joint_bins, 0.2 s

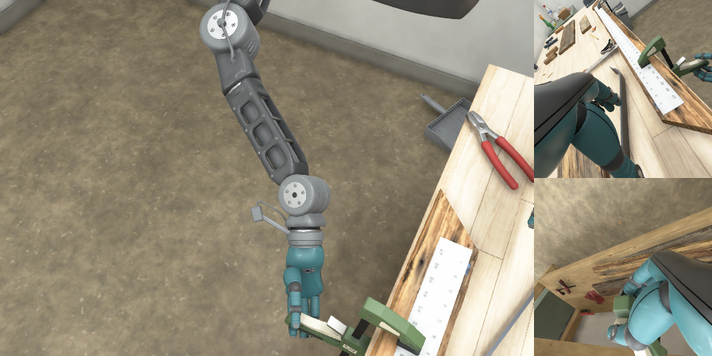R joints 64 3 -87 57 -161 32 65, 733 117 783, 90 42 9, 4 12 -99, 21, tips 15 22 124, 20 56 122, 4 60 123, -12 62 120. L joints -5 106 19 121 89 -64 40, 487 364 1038, 0 0 -100, -100 0 0, 96, tips 15 12 123, 21 -106 124, 4 -106 125, -13 -107 122. Torso joints 227. Camera 1029 220 1630, -52 -28 -81, -47 88 0

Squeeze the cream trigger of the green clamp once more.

129 128 128 128 129 128 127 16 128 128 128 128 128 128 128 128 128 128 127 128 128 128 128 128 128 128 128 255 128 128 128 128 128 128 128 128 128 128 128 128 128
